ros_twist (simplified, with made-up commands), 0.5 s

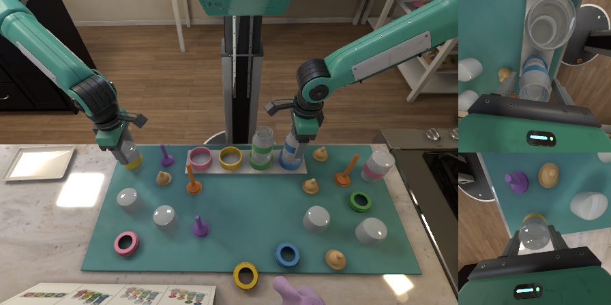R 466 -344 87, 0 1 -100, 100 0 0, 58. L 451 142 109, 1 -1 -100, -100 0 -1, 76. Base. Camera 905 -28 668, -60 -3 -80, -2 100 -2

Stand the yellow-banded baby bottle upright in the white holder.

right_twist: {linear: {x: 0.002, y: 0.000, z: 0.022}, angular: {x: 0.00, y: 0.00, z: 0.00}}
right_gripper: {position: 0.048}
left_twist: {linear: {x: 0.000, y: 0.000, z: 0.019}, angular: {x: 0.00, y: 0.02, z: 0.00}}
left_gripper: {position: 0.076}
cmd_vel: {linear: {x: 0.000, y: 0.000}, angular: {z: 0.000}}
